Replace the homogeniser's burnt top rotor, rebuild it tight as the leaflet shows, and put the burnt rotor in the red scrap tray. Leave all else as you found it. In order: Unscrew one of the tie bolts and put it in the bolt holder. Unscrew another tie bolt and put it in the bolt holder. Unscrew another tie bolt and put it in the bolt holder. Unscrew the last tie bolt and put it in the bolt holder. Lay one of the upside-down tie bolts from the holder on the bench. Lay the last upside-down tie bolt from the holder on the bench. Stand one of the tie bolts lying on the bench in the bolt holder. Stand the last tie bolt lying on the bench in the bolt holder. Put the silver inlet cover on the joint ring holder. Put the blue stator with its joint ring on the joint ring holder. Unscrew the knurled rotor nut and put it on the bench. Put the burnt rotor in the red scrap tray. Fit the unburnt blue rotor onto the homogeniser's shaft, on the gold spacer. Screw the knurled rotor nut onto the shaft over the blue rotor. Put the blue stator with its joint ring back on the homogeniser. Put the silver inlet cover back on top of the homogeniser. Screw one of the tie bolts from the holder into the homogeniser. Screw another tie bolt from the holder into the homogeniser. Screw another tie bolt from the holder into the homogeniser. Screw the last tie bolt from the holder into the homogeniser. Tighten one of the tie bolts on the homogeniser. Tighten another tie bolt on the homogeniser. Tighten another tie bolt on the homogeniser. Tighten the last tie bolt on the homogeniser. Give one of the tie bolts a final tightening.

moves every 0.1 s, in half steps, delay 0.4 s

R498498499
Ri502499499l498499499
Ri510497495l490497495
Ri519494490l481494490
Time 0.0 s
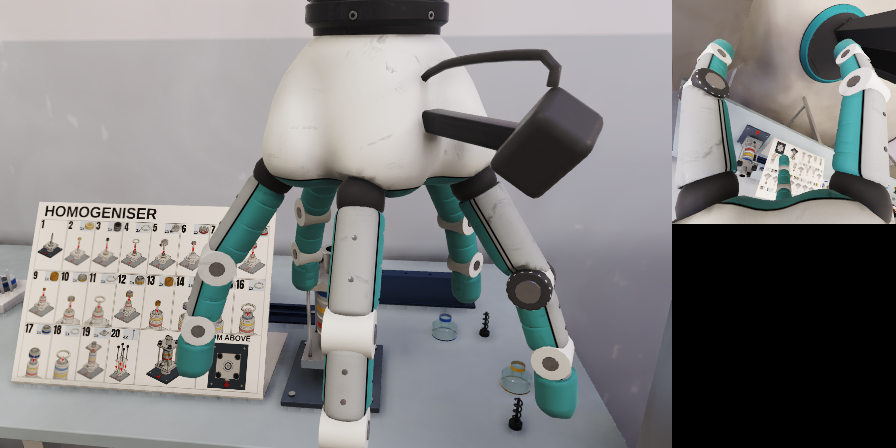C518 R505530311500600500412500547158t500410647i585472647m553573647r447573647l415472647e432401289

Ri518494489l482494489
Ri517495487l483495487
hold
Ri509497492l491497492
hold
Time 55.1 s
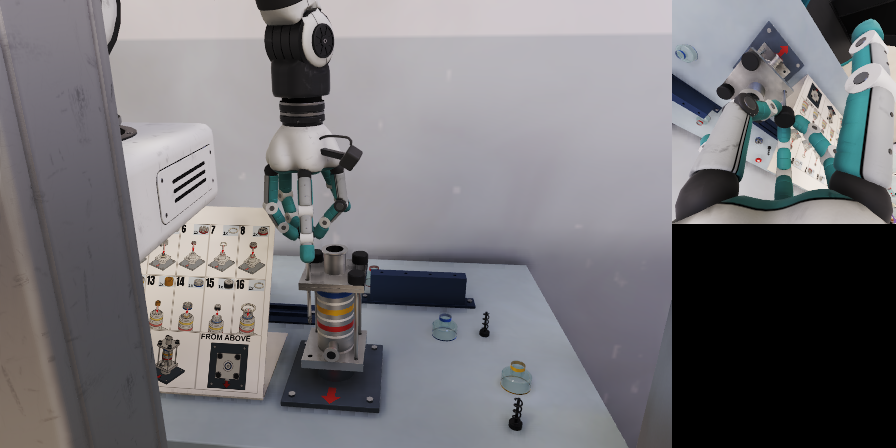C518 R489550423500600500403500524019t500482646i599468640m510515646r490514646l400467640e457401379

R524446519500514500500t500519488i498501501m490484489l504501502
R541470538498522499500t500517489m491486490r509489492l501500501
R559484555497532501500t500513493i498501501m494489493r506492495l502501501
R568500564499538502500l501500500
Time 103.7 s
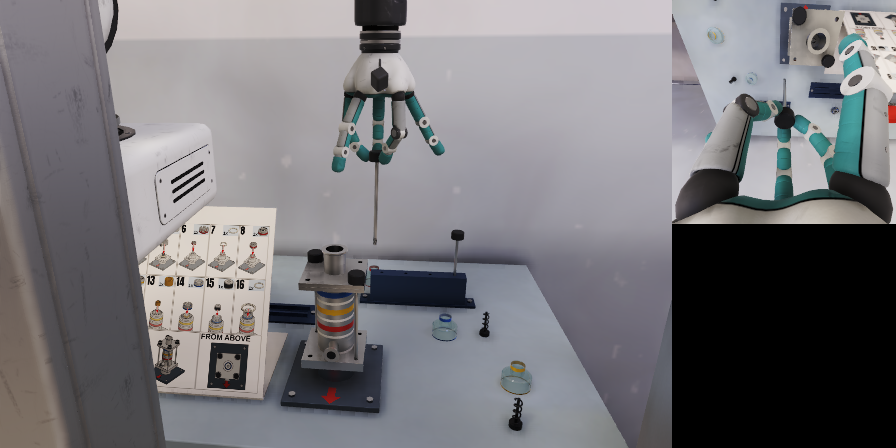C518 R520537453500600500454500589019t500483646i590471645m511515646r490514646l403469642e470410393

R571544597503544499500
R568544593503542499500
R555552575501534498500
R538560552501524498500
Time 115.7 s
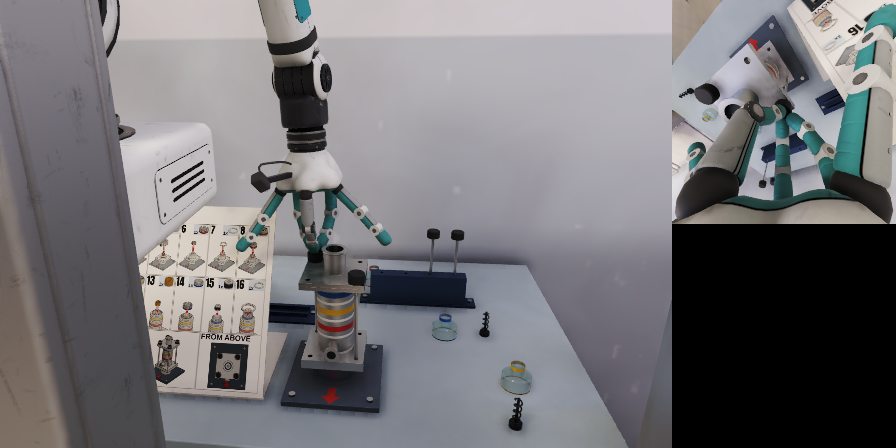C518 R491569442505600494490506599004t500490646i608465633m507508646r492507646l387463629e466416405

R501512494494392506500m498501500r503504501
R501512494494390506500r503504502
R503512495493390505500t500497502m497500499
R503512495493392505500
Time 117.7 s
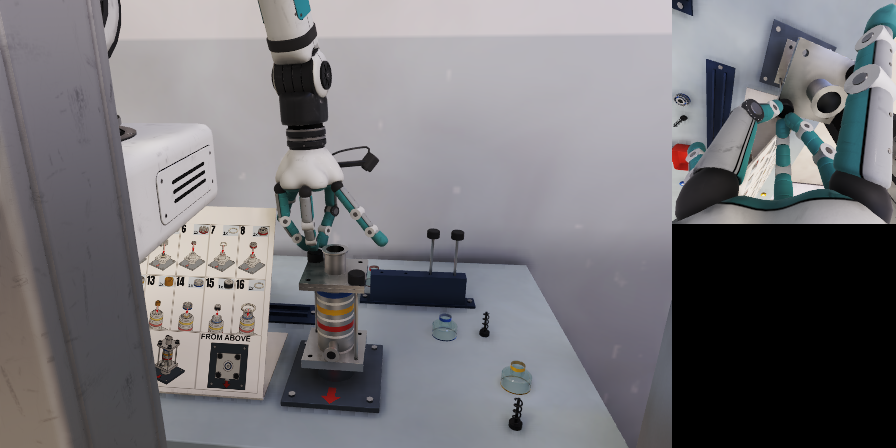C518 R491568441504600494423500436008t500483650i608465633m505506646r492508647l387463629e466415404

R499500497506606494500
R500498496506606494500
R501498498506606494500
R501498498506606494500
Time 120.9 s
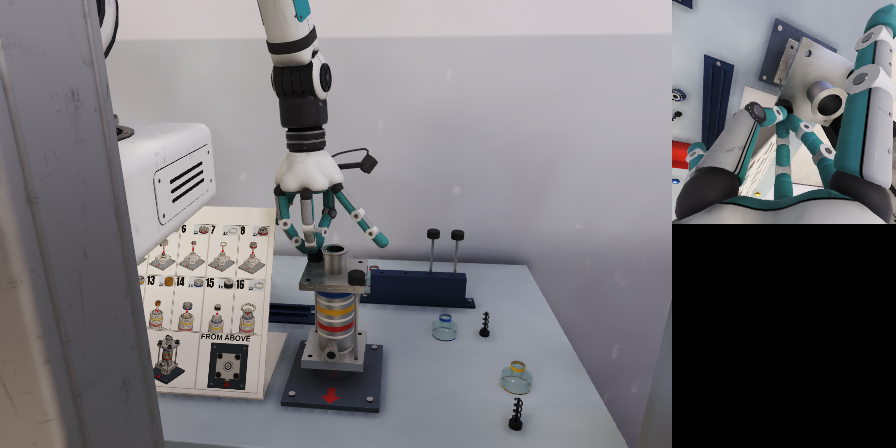C518 R491569441505600494438498422003t500492645i608465633m504508646r491509648l387463629e466415405

R502494496505578496500t500503498m500500499
R500496496506600494500t500506497m495496497
R499498497506606494500t500506497m495496496
R499500497506606494500m496497498
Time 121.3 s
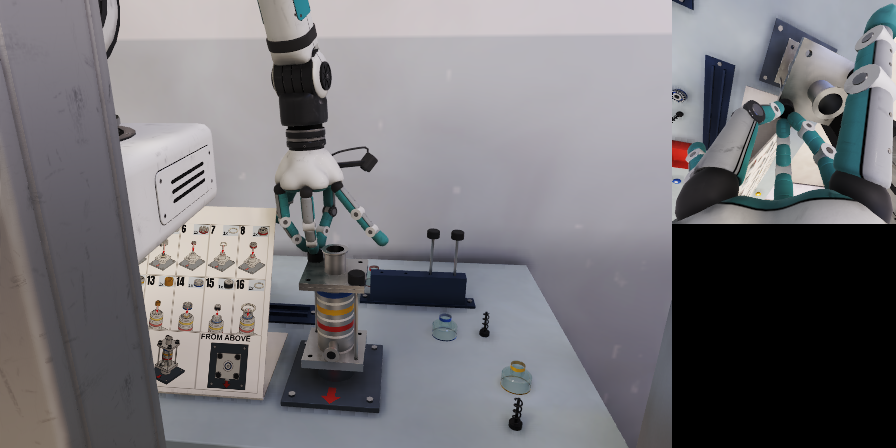C518 R491568441505600494436498423012t500484649i608465633m510511650r493509647l387463629e466415404

R501500498506606494500
R501498498504606493500
R501498498504606493500
R499500497506606494500
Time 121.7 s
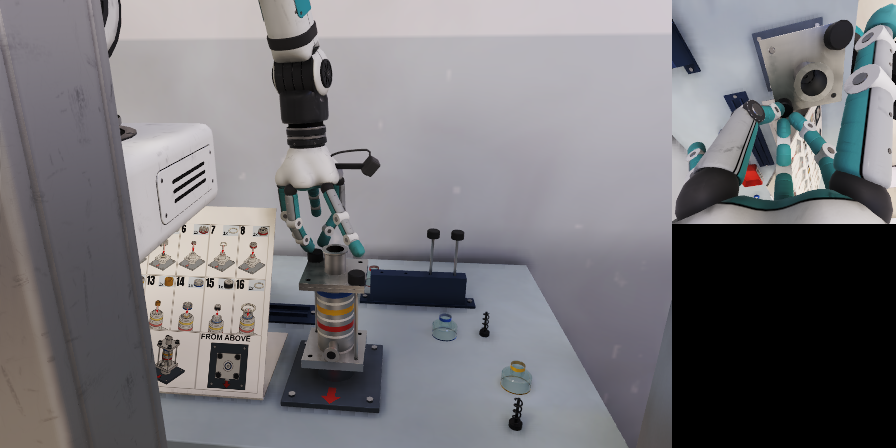C518 R491567441505600494402503478008t500488647i608465633m508510648r493508647l387463629e466414404

R499500497506606494500
R501498498506604494500
R501498498506604494500
R499498497506606494500
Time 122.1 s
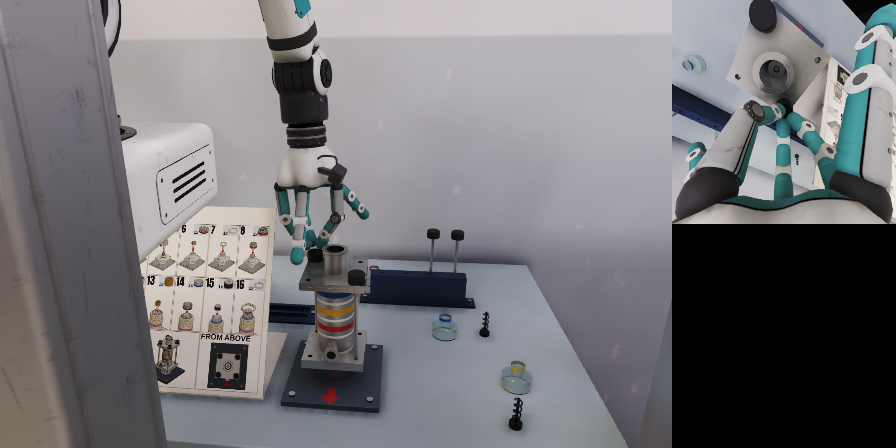C518 R491567441505600494422508562006t500489647i608465633m507509648r493508647l387463629e466415404

R499500497506602494500
R501510498502566496500
R501520498501522498500
R501516498499466502500
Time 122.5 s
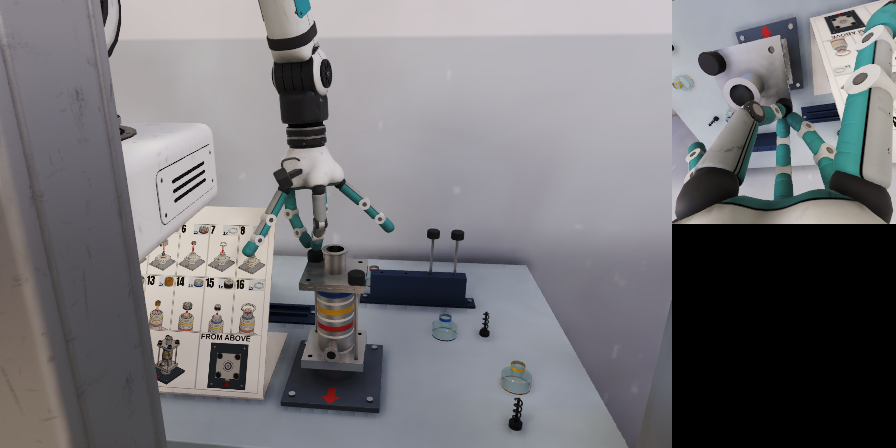C518 R491567441505600494488506599006t500489647i608465633m507509648r493508647l387463629e466414404

R498514495497420505500m499500499r500502501
R498514495494396508500r501503501
R500514496494392508500
R500514496494392506500t500501500
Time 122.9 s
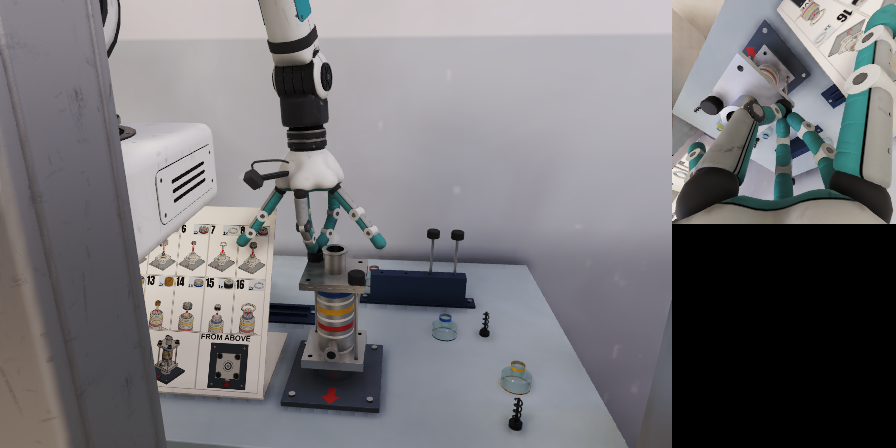C518 R491569442505600494524504597005t500489647i608465633m507509647r493507646l387463629e466415405

R500514496494392506500r500504502
R500514496494390506500
R502514496494392508500r499504502
R502514496494392508500r499505503
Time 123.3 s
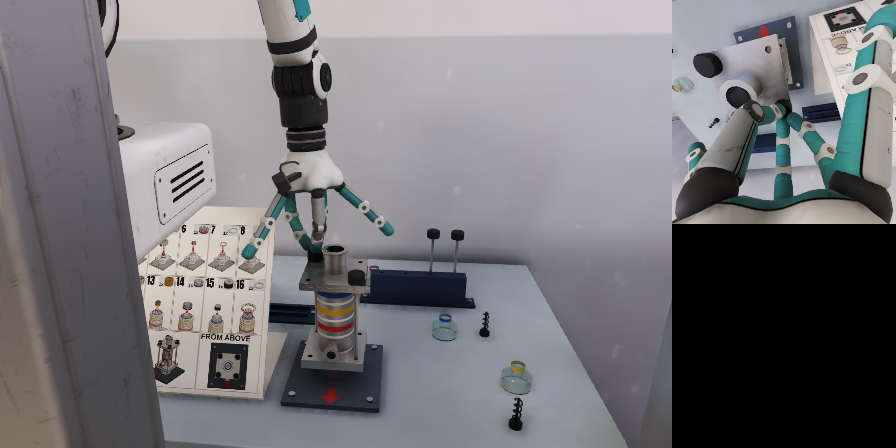C518 R491569442505600494462507592005t500489647i608465633m507509647r494506645l387463629e466415405

R501514498494392506500
R501514498494392506500t500499501r498504503
R501514498494392506500t500498501r498505504
R501514498494392508500r497505504
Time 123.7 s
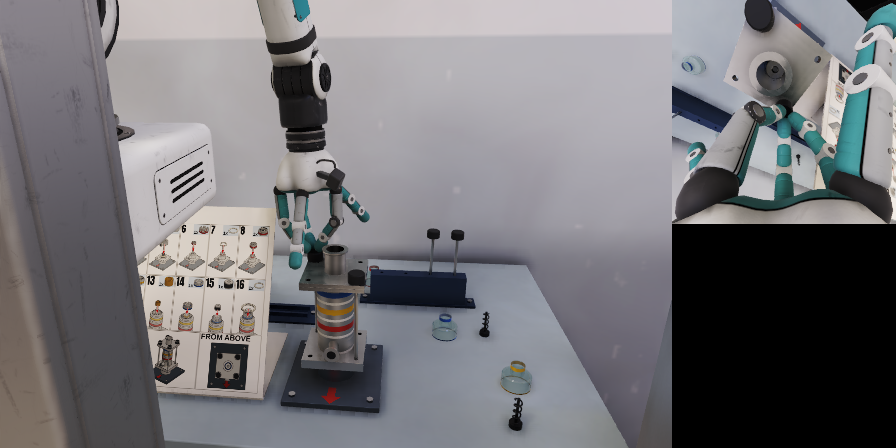C518 R491569441505600494404506529005t500491646i608465633m509509647r495508645l387463629e466415405

R500514500494396508500
R501514498495430504500t500497502r496505504
hold
Rt500496502r496506504
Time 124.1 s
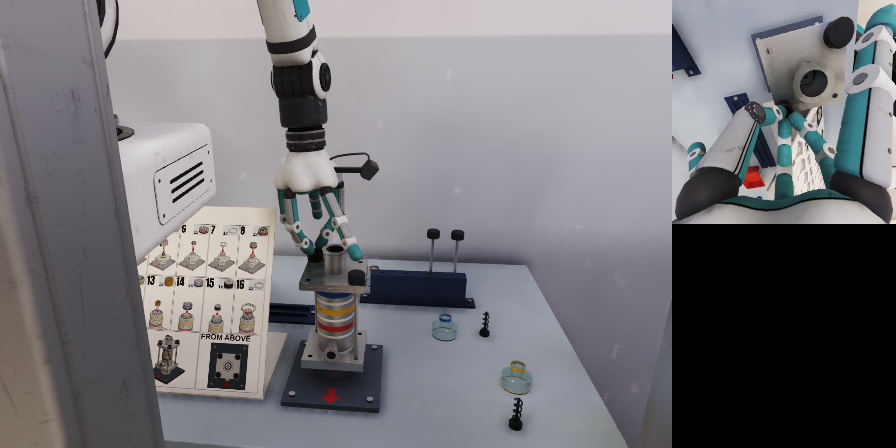C518 R491569441505600495408503462005t500491646i608465633m509510648r495508645l387463629e466415405

R500514500499498502500
Rt500495503r495506505
hold
Rt500494503
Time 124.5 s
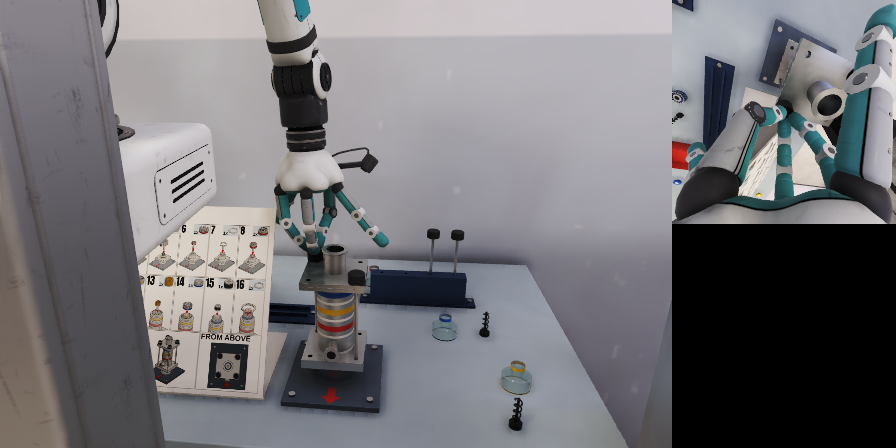C518 R491569441505600494437499422004t500492646i608465633m509510648r495508646l387463629e466415405

R500504500t500494503r494507505
R500494500500502500500
R501492498502538496500t500495502r493507504
R499494497503578495500t500502499
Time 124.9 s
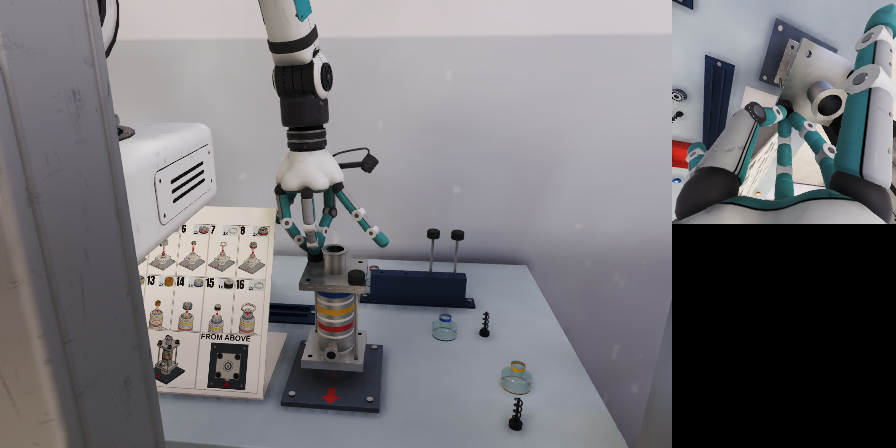C518 R491568441504600494437498422004t500491646i608465633m509510648r496507646l387463629e466415405

R499496497504600493500r502497498
R499498497506606494500t500503499r504495497
R501500498506606494500t500502499
R502500496506606494500r502498498
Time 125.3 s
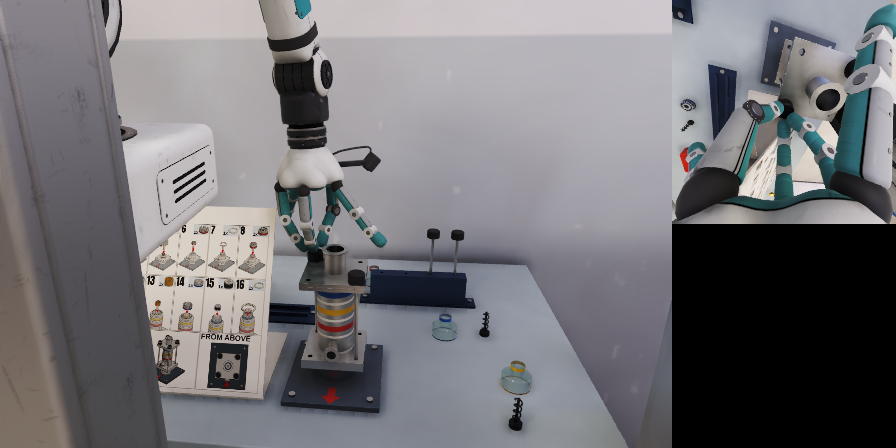C518 R491567441505600494418500443012t500486648i608465633m507509647r489514650l387463629e466415404

R501498498506606494500
R499498497506606494500
R499498497504606493500
R499500497504606493500
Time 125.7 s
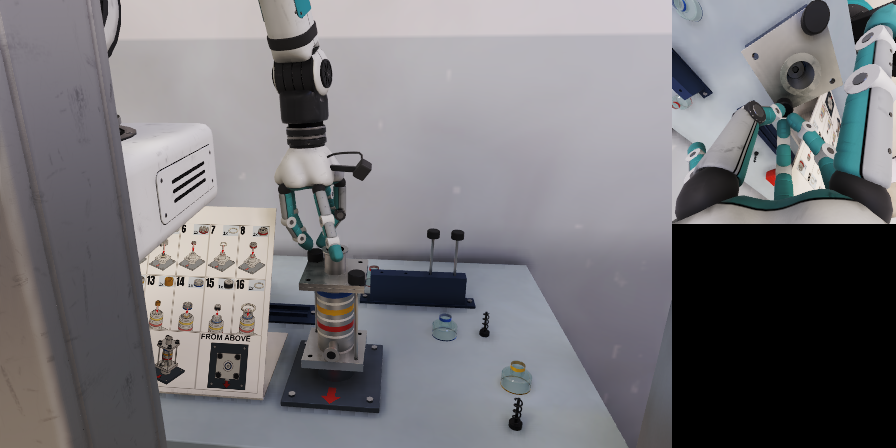C518 R491567441504600494402505517006t500489647i608465633m507509647r492509648l387463629e466415404

R501500498506606494500
R501500498506606494500
R501498498506606494500
R499500497506600494500
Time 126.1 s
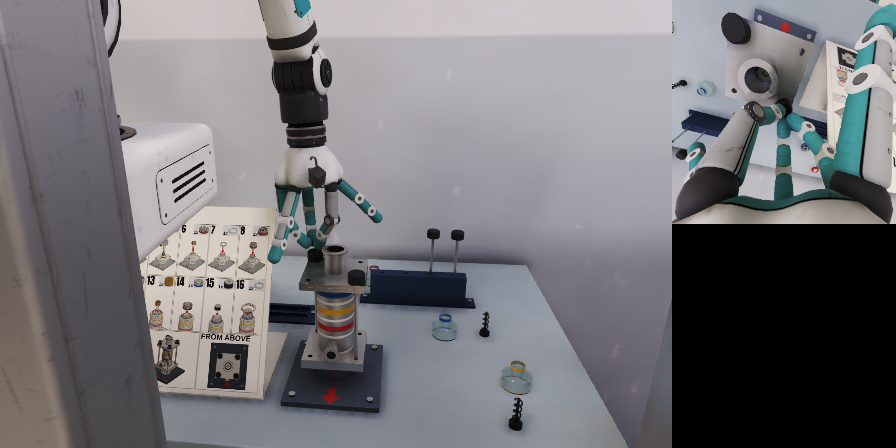C518 R491567441505600494443508582006t500490647i608465633m507509647r493509647l387463629e466414404

R499510497503566495500
R499520497501520498500
R501516498498464504500
R500514496496420507500
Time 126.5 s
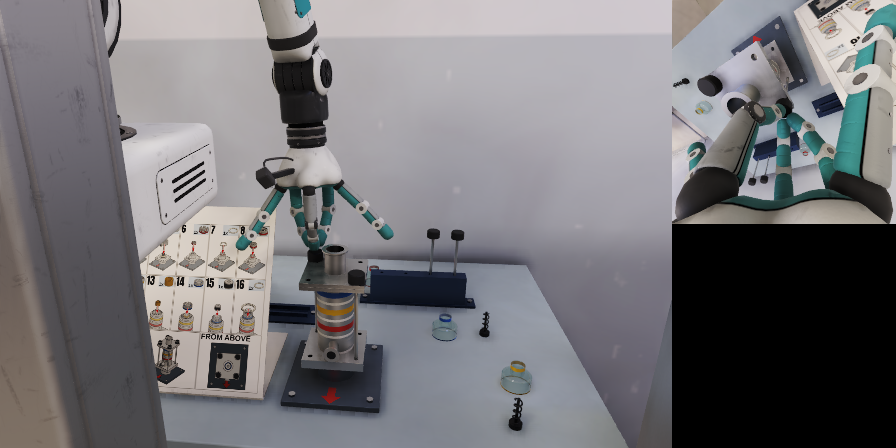C518 R491567441505600494516505599006t500490647i608465633m507509647r493509647l387463629e466414404

R500514496494398506500r502501501
R500514496494392506500
R500514496494392508500
R501514494494392508500r501503502
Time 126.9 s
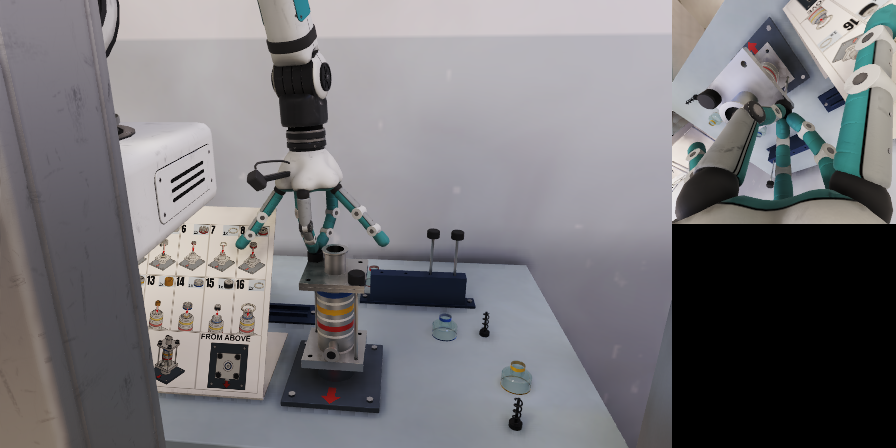C518 R491569442505600494509505599005t500490646i608465633m507509647r493508646l387463629e466415405

R501514494494392506500
R501512494494392506500t500499501r500504503
R501512494494392508500
R503514495492392507500t500498501r499505503
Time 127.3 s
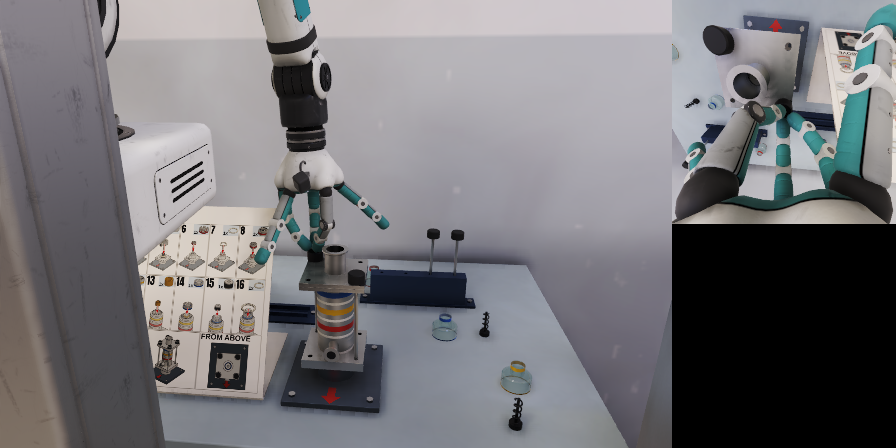C518 R491569442505600494437507577004t500490646i608465633m508509647r494506645l387463629e466415405

R503514495494390506500
R502514496494390506500t500497501r498505503
R504514497494392506500t500497502m497498499r498506504
R504514497494396506500t500496502
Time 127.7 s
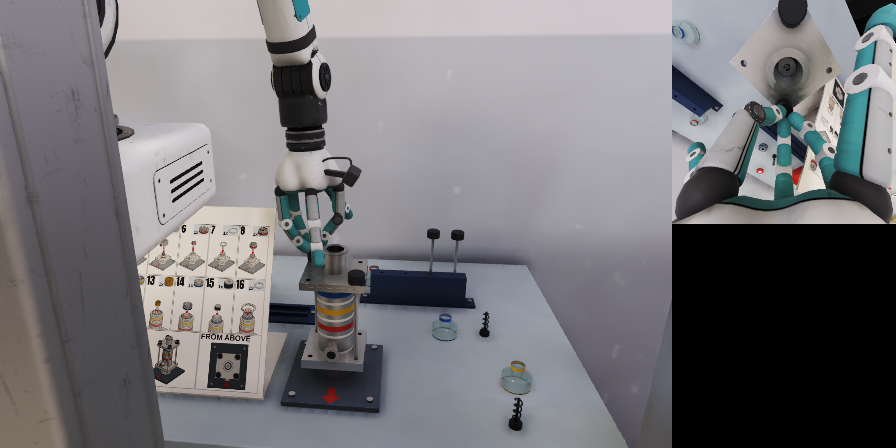C518 R491569441505600494400505500004t500491646i608465633m508509647r495506645l387463629e466415405

R503514499495432504500r497507504
R503514499497472501500m497496498
Rt500495503
Rm497495497r497508504
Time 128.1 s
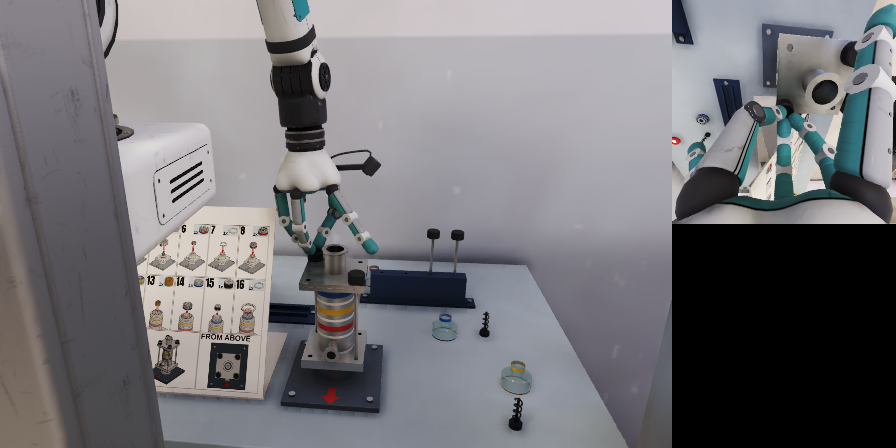C518 R491568441505600495423500437004t500491646i608465633m508511648r495506645l387463629e466415405

Rt500494503r497509505
R503504499m496494496
R503492499500502500500t500493504r497509505
R501490498501538498500m496494496r497509505
R499494497502578496500t500502499m498498499r500502500
R499498497506600494500t500504497m501502501r502495497
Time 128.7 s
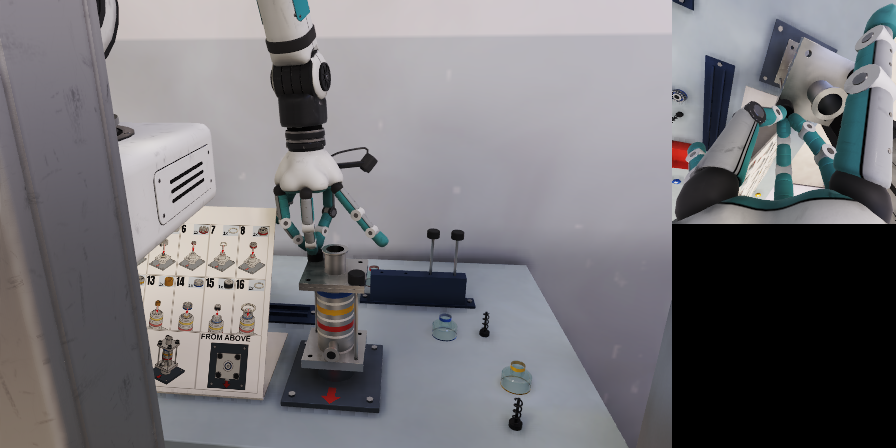C518 R491568441505600494437499422004t500491646i608465633m507511648r495507646l387463629e466415404

R499500497506606494500t500504498m502503502
R501498498506606494500
R501498498504606493500
R501498498506606494500
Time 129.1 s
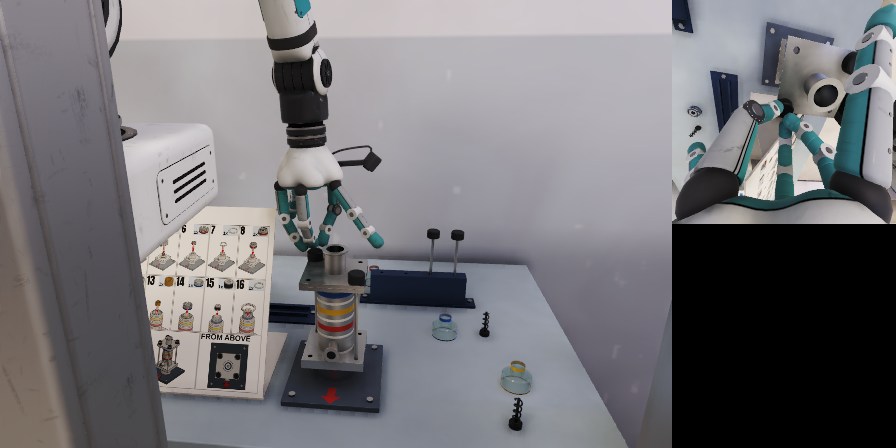C518 R491567441505600494413501451008t500487648i608465633m504506645r492513649l387463629e466414404

R499500497506606494500r501498499
R500500496506606494500
R499500497504606493500
R501498498506606494500
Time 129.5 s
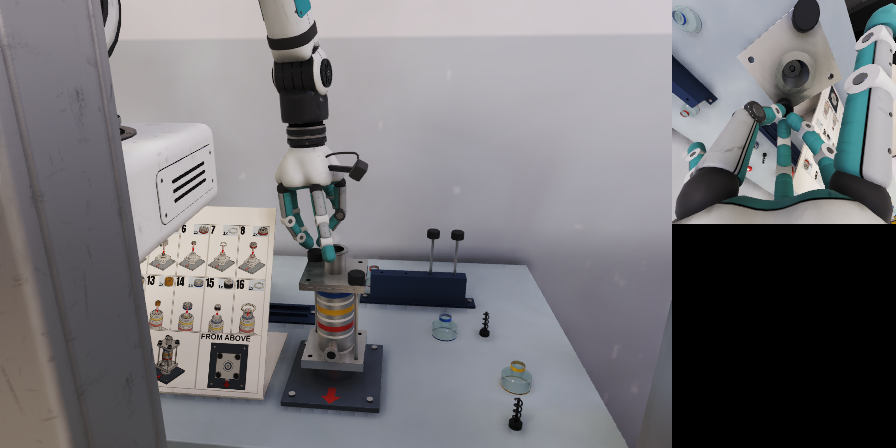C518 R491567441505600494402506517006t500489647i608465633m506508646r493510648l387463629e466414404

R501498498506604494500
R502498496506606494500
R499500497506602494500
R499510497503566495500
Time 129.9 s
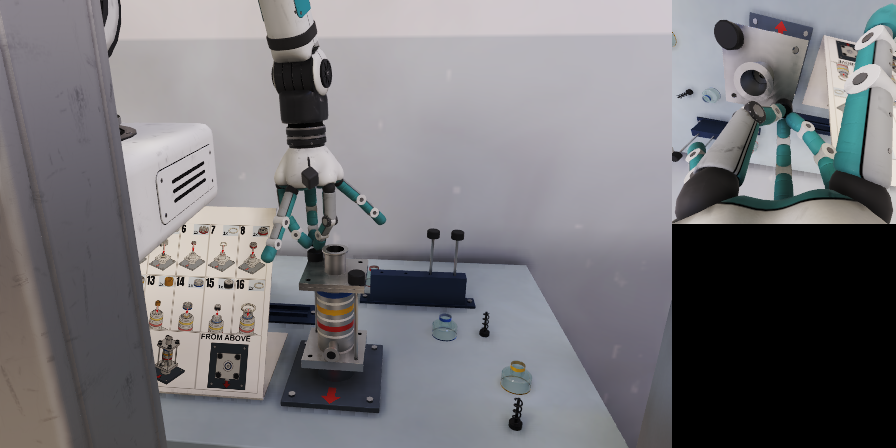C518 R491567441505600494451508587006t500489647i608465633m507508646r492509648l387463629e466414404

R499520497501520498500
R501516498498466504500
R500514496496420507500
R500514496494398506500m500502501r503501500
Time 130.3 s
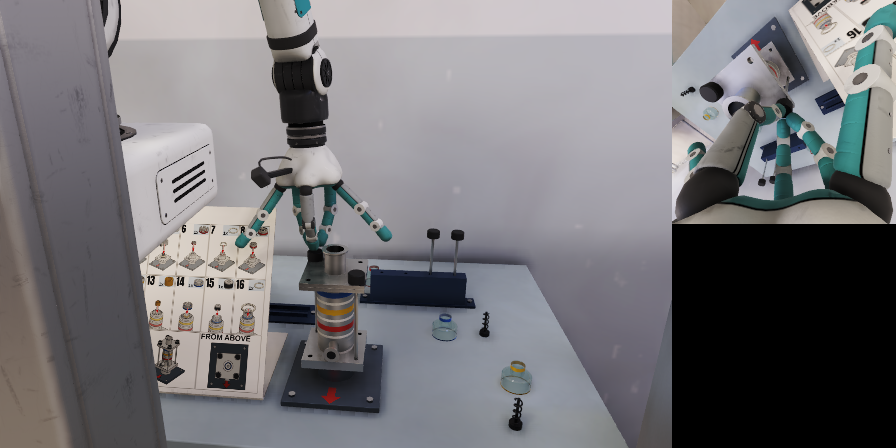C518 R491567441505600494523504597006t500489647i608465633m507508646r492509648l387463629e466415404

R500514496494392506500
R500514496494390508500m500503502r504502500
R501514494494392508500t500499500m500504502r504503500
R501514494494392506500m500505503
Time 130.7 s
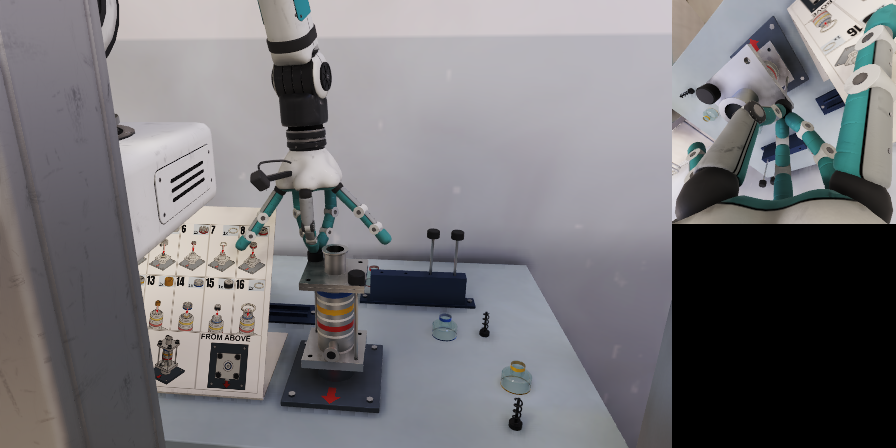C518 R491568442505600495490506599004t500490647i608465633m506506646r492507646l387463629e466415405

R502512496494392506500t500498501m502505503r503501500
R502512496493392505500m503505504r502500500
R502512496493392505500t500497502m503506504
R503512499494390506500m504506504
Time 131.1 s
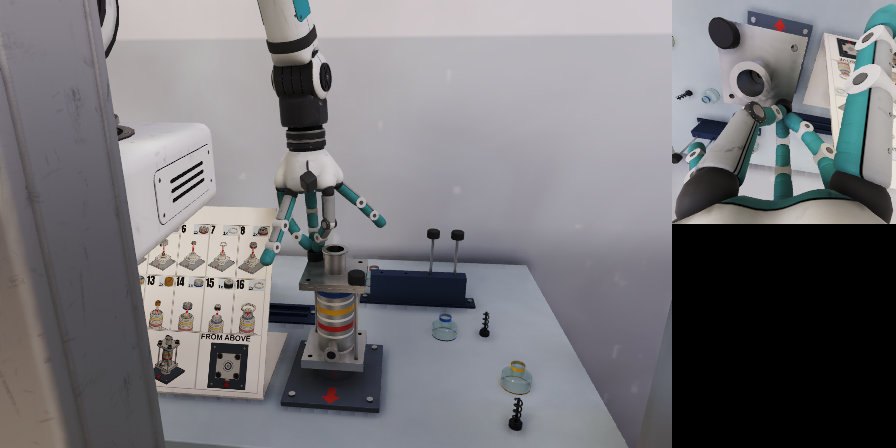C518 R491569441505600495423507563003t500491646i608465633m504506645r492508647l387463629e466415405

R503512499494392508500t500496502
R503512499494392508500m505506504
R503512499494396506500t500495503m505506505
R501512498498430504500t500494504m505506505r502499499
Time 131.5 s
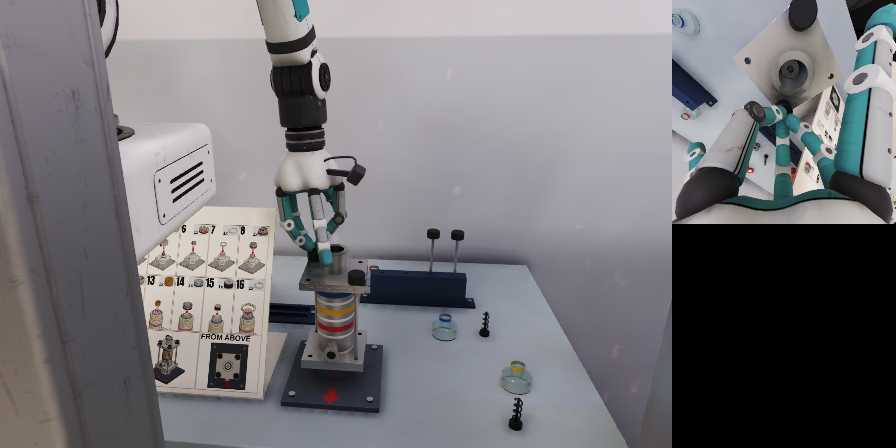C518 R491569441505600494401505490003t500491645i608465633m504507645r491509648l387463629e466415405

Rt500493504m506506505
R502514501500494500500m507506505
Rt500492504
R502512501t500491504
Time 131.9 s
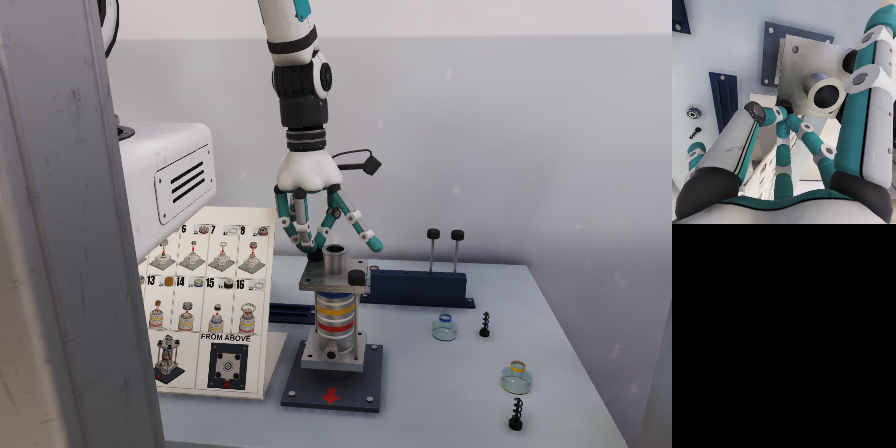C518 R491569441505600494428499430003t500492645i608465633m504508646r492509648l387463629e466415405

R502502501m508507505r502499499
R502492501500502500500t500490505
R502492496501538498500t500495503
R500494496505578496500t500504498m503503501
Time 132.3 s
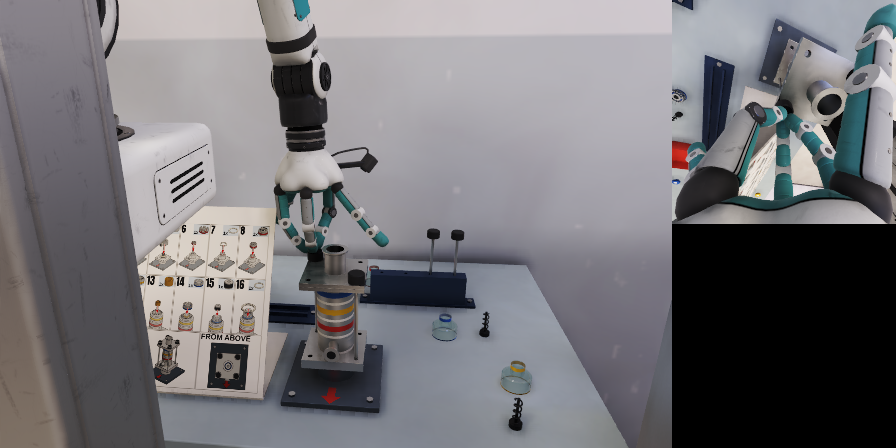C518 R491568441505600494437499422003t500492645i608465633m504508646r491510648l387463629e466415405

R500496496506600494500t500506497m497497497
R501498498506606494500m495495496
R501500498506606494500t500502499
R501500498506606494500
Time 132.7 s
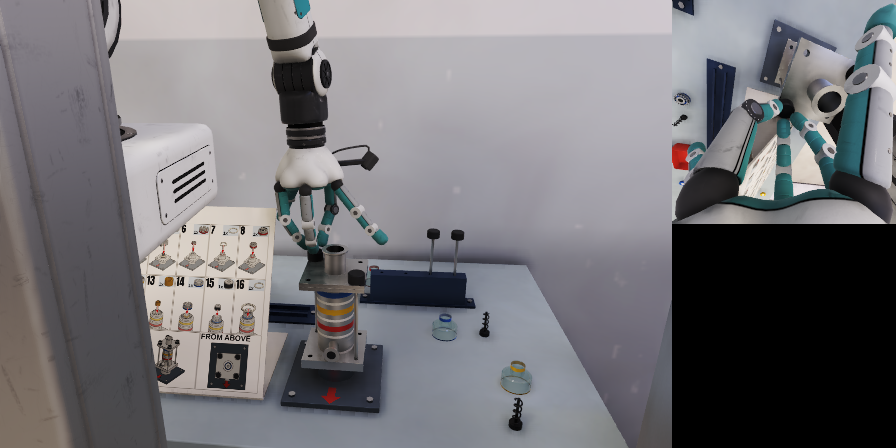C518 R491567441505600494429499429014t500483650i608465633m511513650r493509647l387463629e466415404

R499498497504606493500
R499498497504606493500
R499498497506606494500
R501500498506606494500
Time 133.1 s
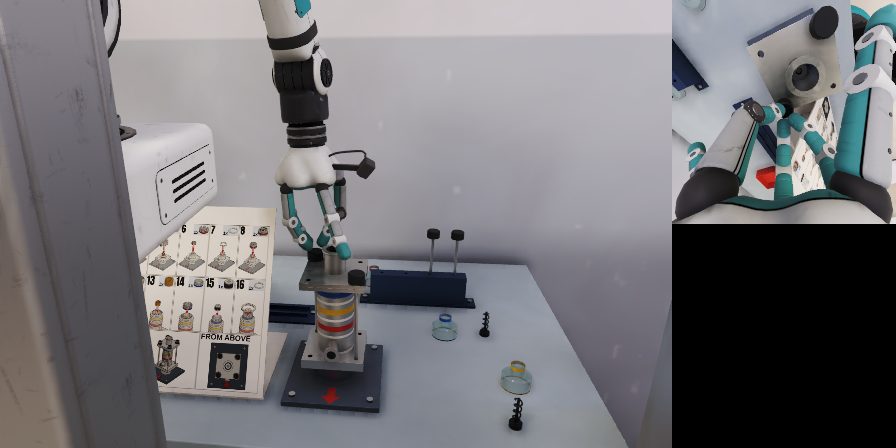C518 R491567441505600494400505507007t500489647i608465633m508510647r493509647l387463629e466414404

R501500498506606494500
R501500498506604494500
R499498497506604494500
R499500497506602494500
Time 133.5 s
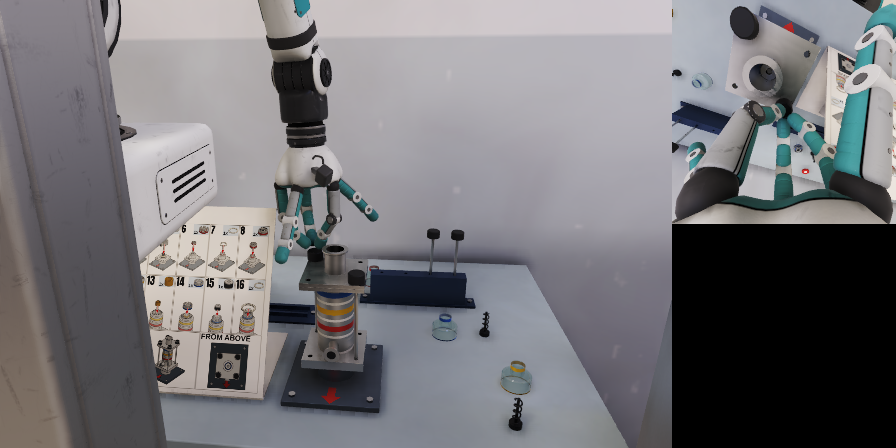C518 R491567441505600494435508576007t500489647i608465633m507510647r493509647l387463629e466414403

R499510497503568495500
R501520498501522498500
R501516498498464504500
R500514496496420507500
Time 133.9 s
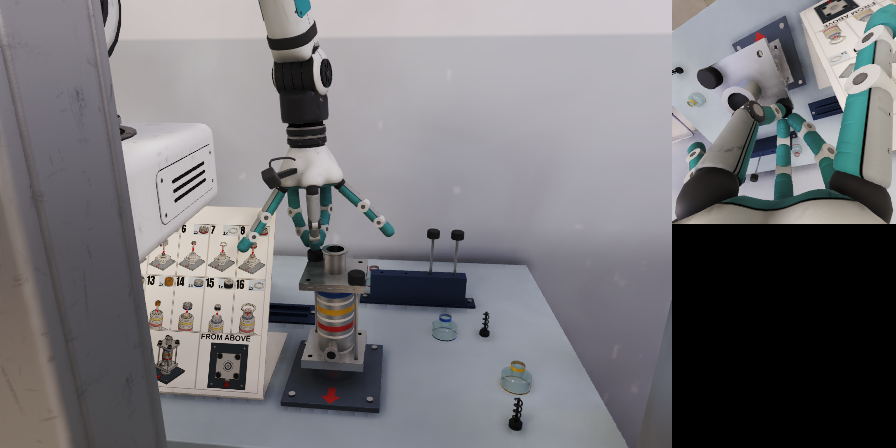C518 R491567441505600494507505600007t500489647i608465633m507510647r493509647l387463629e466414404

R500514496494398506500m499499500r501502501
R500514496494392506500t500501500
R500514496494390508500
R500514496494392508500r500503502
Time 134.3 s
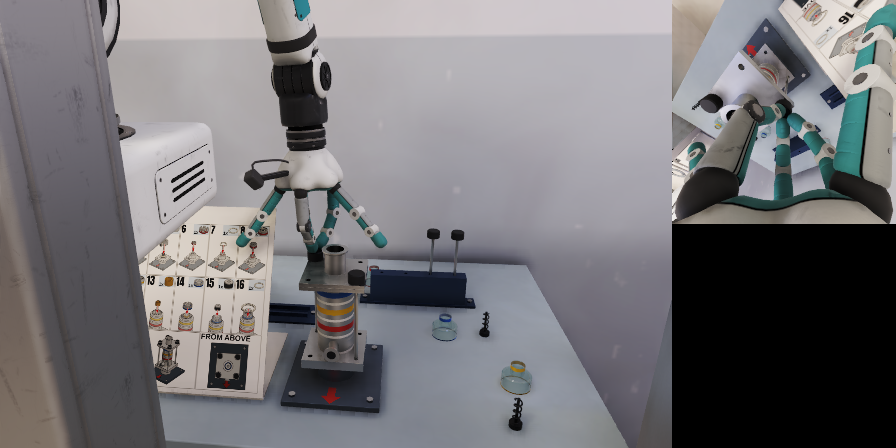C518 R491568442505600494509505599006t500489647i608465633m507509647r493507646l387463629e466415405

R500514496494392506500
R502514496494392506500r500504503
R502514496494390506500r499504503
R501514498494390508500r498504503
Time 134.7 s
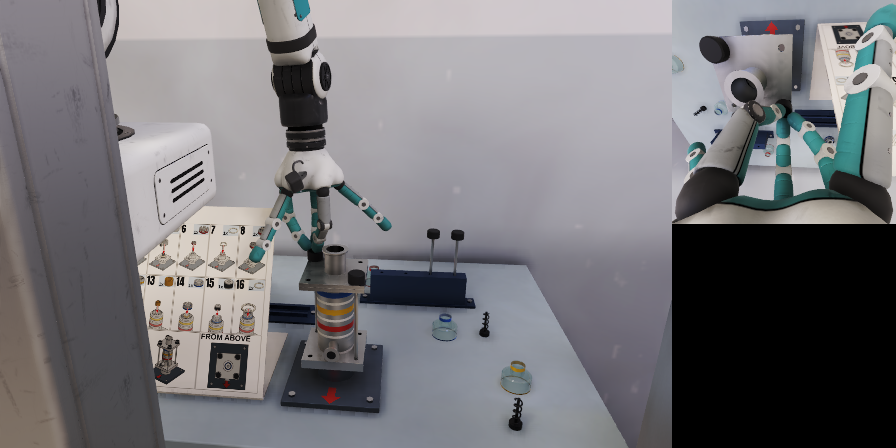C518 R491568442505600494444507583005t500489647i608465633m508509647r494507645l387463629e466415405

R501514498494392508500
R501514498494392506500t500499501r497505504
R501514498494392506500
R501514498494396506500t500498501r496505504
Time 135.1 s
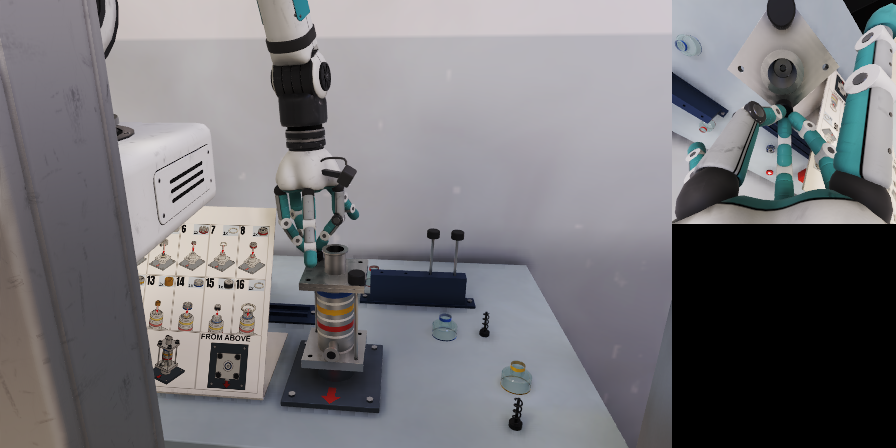C518 R491568441505600494401506509004t500490646i608465633m509509648r496507645l387463629e466415405

R503514499495432504500t500497501
R503514499496472503500r495506504
Rt500496502
R500514500
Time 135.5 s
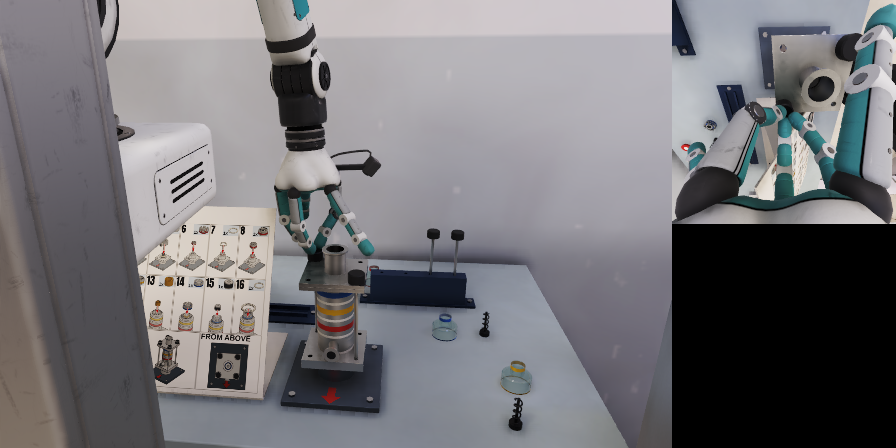C518 R491568441505600495423501437004t500491646i608465633m509510648r496507646l387463629e466415404

Rm497498498r495507504
R500504500t500496503
R500492500500502500500t500495503m496498498r494507505
R500490500504538497500m497499499r494507505
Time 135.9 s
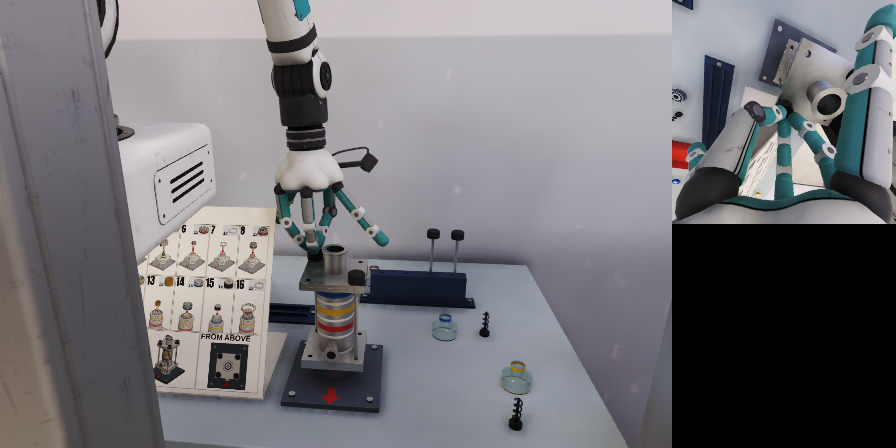C518 R491568441505600494437498422004t500491645i608465633m508510648r495507646l387463629e466415405

R501494498505578496500t500499500m499499499r499501500
R500498496506600494500t500502499r503496497
R500498496506606494500m501500500
R499498497506606494500t500502499r503497498
R501500498504606493500
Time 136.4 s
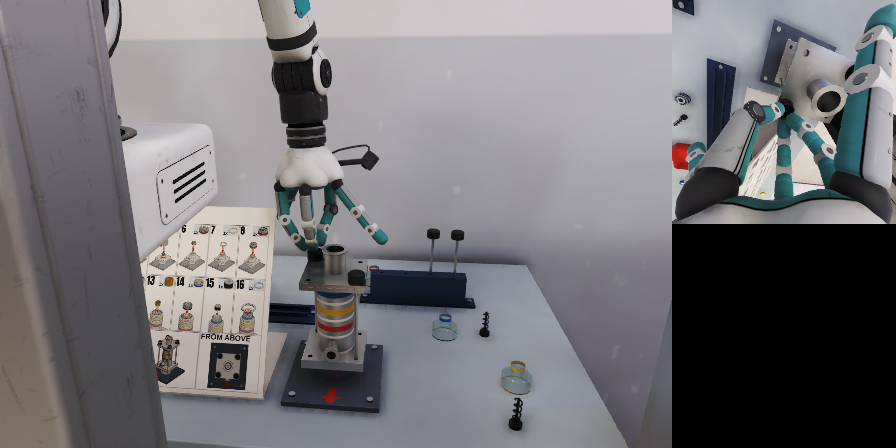C518 R491567442505600494429499429010t500487648i608465633m506509647r490513650l387463629e466414403

R501500498504606493500
R501498498506606494500
R499498497506606494500
R499500497506606494500
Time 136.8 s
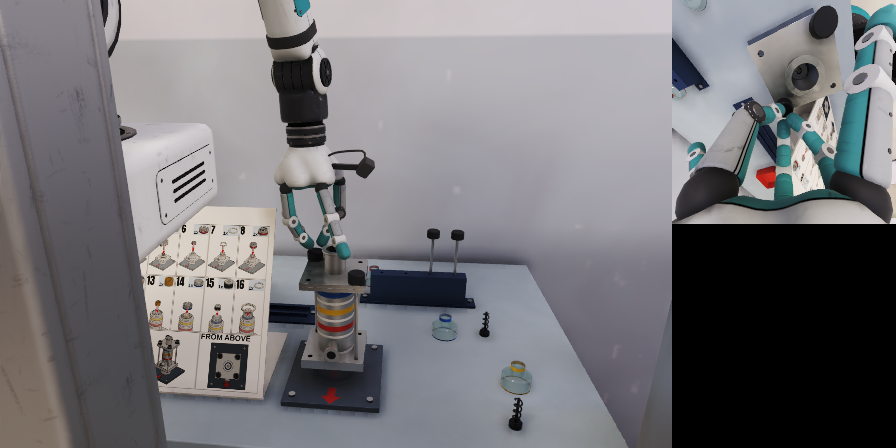C518 R491567441505600494400505507006t500489647i608465633m507508646r492510647l387463629e466414404

R499500497506606494500
R501498498506606494500
R501498498506604494500
R501500498506600494500
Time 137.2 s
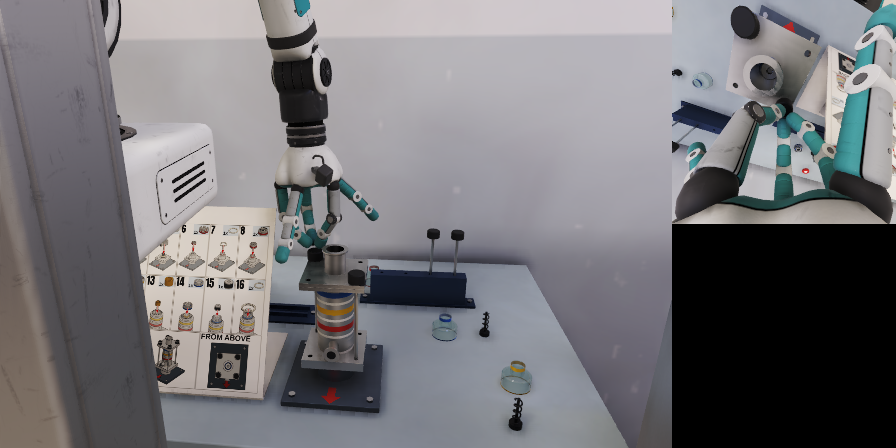C518 R491567441505600494435508576006t500489647i608465633m507508646r493509647l387463629e465414404

R499510497505566496500
R499520497501522498500
R501516498498466504500
R500514496494420506500
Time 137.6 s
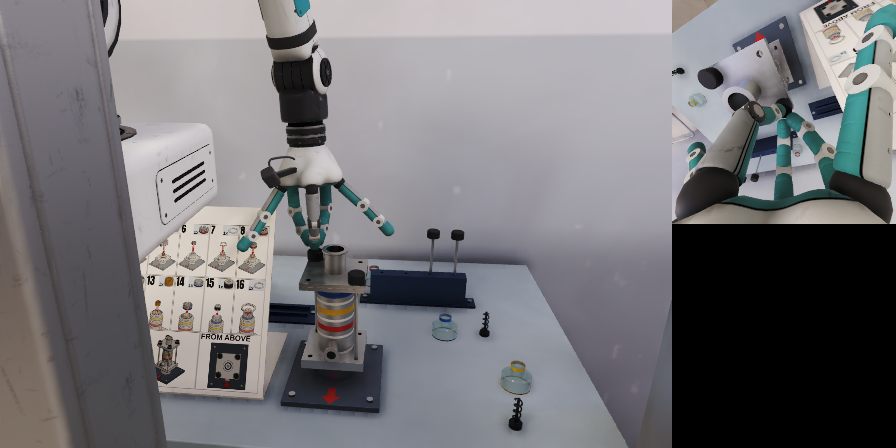C518 R491567441505600494507506600006t500489647i608465633m507508646r493509647l387463629e466414403

R500514496494396506500
R500514496494392506500m499501500r503500499
R501512494494392508500m499501501r504500500
R503512495494392508500
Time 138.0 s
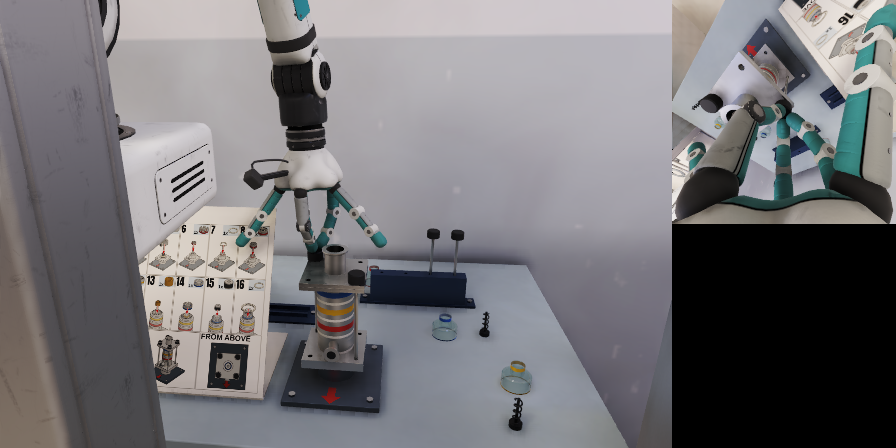C518 R491568442505600494509505599006t500490646i608465633m507508646r492509647l387463629e466415405

R503512495494392508500t500498501r505501500
R502512496494392506500
R502512496494392506500t500497502m499499500
R502512496494390506500t500496502r505501499
